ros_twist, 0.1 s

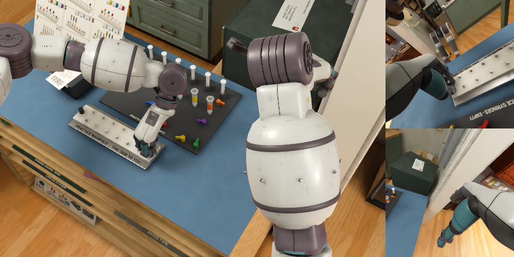R 792 -155 492, 0 0 -100, 100 0 0, 119, tips 21 -14 152, 30 130 154, 6 130 155. L 640 206 51, 0 -1 -100, 95 30 -1, 4, tips 27 -44 153, 34 -72 156, 8 -64 152. Base. Camera 285 -440 1189, 36 44 -82, 76 -65 -2

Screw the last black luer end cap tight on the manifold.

right_twist: {linear: {x: 0.000, y: 0.000, z: 0.000}, angular: {x: 0.00, y: 0.00, z: 0.00}}
right_gripper: {position: 0.119}
right_thumb: {thumb_x: 0.000, thumb_y: 0.000, thumb_z: 0.000}
right_index: {index_x: 0.000, index_y: 0.000, index_z: 0.000}
right_middle: {middle_x: 0.000, middle_y: 0.000, middle_z: 0.000}
left_twist: {linear: {x: 0.000, y: 0.000, z: 0.000}, angular: {x: 0.00, y: 0.00, z: 0.00}}
left_gripper: {position: 0.000}
left_thumb: {thumb_x: 0.030, thumb_y: 0.096, thumb_z: 0.034}
left_index: {index_x: 0.014, index_y: -0.073, index_z: 0.024}
left_middle: {middle_x: 0.000, middle_y: 0.000, middle_z: 0.000}
cmd_vel: {linear: {x: 0.000, y: 0.000}, angular: {z: 0.00}}
